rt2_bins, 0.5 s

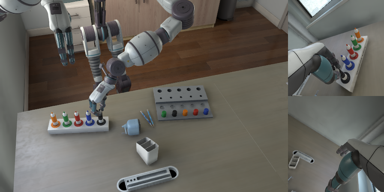R 731 -338 1368, 0 0 -100, 99 -17 0, 119, tips 21 -14 152, 30 130 154, 6 130 155. L 615 -239 877, 5 -5 -100, -48 87 -7, 7, tips 22 -42 153, 33 -69 154, 9 -70 154. Camera 1579 -429 1932, -64 30 -70, 41 91 1

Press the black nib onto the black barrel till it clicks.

0 128 128 128 128 128 128 0 128 128 128 128 128 128 128 128 128 128 128 121 128 128 128 255 127 128 129 128 128 128 128 128 128
